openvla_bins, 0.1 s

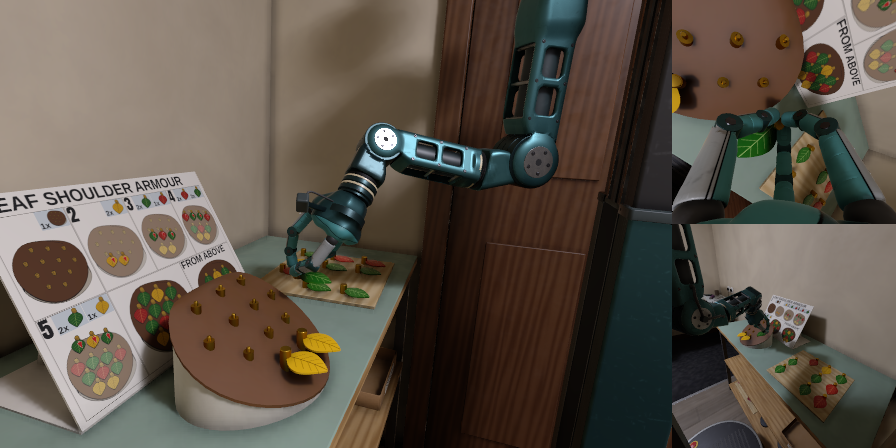R -68 68 694, -63 69 35, -9 -51 85, 7, tips 0 -15 152, 5 3 151, -13 8 152. Base. Camera 356, 5 -97 -22

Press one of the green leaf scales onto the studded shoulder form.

123 131 110 128 128 128 0 128 128 128 128 128 128 128 128 128 128 128 128
